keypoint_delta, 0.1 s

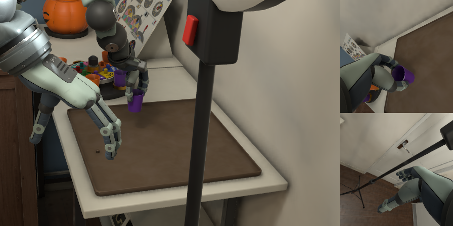R -99 351 619, 0 100 0, 100 0 -9, 81, tips 13 -10 103, 18 89 104, 3 90 105, -11 90 102. L -50 592 1301, 0 100 -1, -47 -1 -88, 36, tips 13 -14 104, 20 -62 105, 5 -63 105, -9 -36 47. Base. Camera 707, 3 44 90, 100 -6 0

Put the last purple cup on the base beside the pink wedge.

R500500500 L492496552509500514491499490t501489498i500505499m500506498r500500500 B500500500
